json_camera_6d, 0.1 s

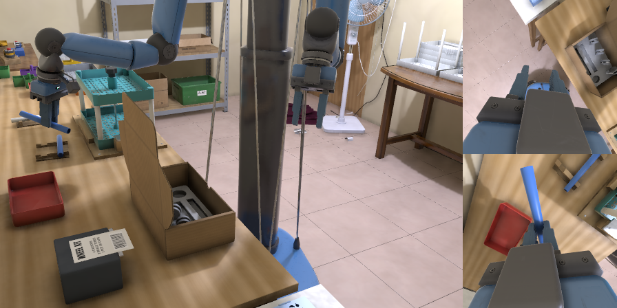R -510 -93 1232, -21 87 46, 33 -38 87, 16. L 171 -74 990, -15 99 -2, -95 -14 26, 43. Base. Camera 617, 2 -91 -42
{"right": {"position": [-0.510, -0.093, 1.232], "rotation": [-0.921, -0.330, 0.206, 0.329, -0.378, 0.865], "gripper": 0.016}, "left": {"position": [0.171, -0.074, 0.990], "rotation": [-0.256, -0.060, -0.965, -0.955, -0.141, 0.262], "gripper": 0.043}, "base": [0.000, 0.000, 0.000]}

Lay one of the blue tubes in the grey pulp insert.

{"right": {"position": [-0.479, -0.102, 1.192], "rotation": [-0.961, -0.277, -0.006, 0.117, -0.426, 0.897], "gripper": 0.011}, "left": {"position": [0.171, -0.074, 0.990], "rotation": [-0.256, -0.061, -0.965, -0.955, -0.142, 0.262], "gripper": 0.043}, "base": [0.000, 0.000, 0.000]}
